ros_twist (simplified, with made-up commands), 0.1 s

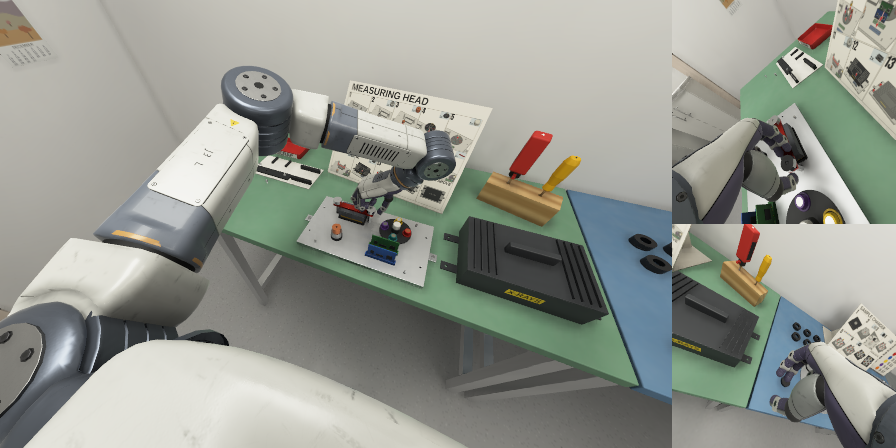R 395 -457 188, 0 0 -100, 98 -21 0, 28, tips 15 26 125, 24 68 125, 7 68 125, -10 40 66, -21 40 60. L 561 110 71, 1 0 -100, 1 -100 0, 32, tips 15 -23 124, 24 -70 125, 6 -70 125, -10 -40 66, -21 -39 60. Base. Head 23 49. Camera 121 29 507, 60 26 -75, 39 -92 0

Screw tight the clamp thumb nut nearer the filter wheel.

right_twist: {linear: {x: 0.000, y: 0.000, z: 0.000}, angular: {x: 0.00, y: 0.00, z: 0.00}}
right_gripper: {position: 0.028}
right_thumb: {thumb_x: 0.000, thumb_y: 0.000, thumb_z: 0.000}
right_index: {index_x: 0.000, index_y: 0.000, index_z: 0.000}
right_middle: {middle_x: 0.000, middle_y: 0.000, middle_z: 0.000}
right_ring: {ring_x: 0.000, ring_y: 0.000, ring_z: 0.000}
right_little: {little_x: 0.000, little_y: 0.000, little_z: 0.000}
left_twist: {linear: {x: -0.001, y: 0.003, z: 0.002}, angular: {x: 0.03, y: 0.02, z: 0.14}}
left_gripper: {position: 0.032}
left_thumb: {thumb_x: 0.000, thumb_y: 0.000, thumb_z: 0.000}
left_index: {index_x: 0.000, index_y: 0.000, index_z: 0.000}
left_middle: {middle_x: 0.000, middle_y: 0.000, middle_z: 0.000}
left_ring: {ring_x: 0.000, ring_y: 0.000, ring_z: 0.000}
left_little: {little_x: 0.000, little_y: 0.000, little_z: 0.000}
cmd_vel: {linear: {x: 0.000, y: 0.000}, angular: {z: 0.00}}
head: {pan: 0.00, tilt: 0.00}
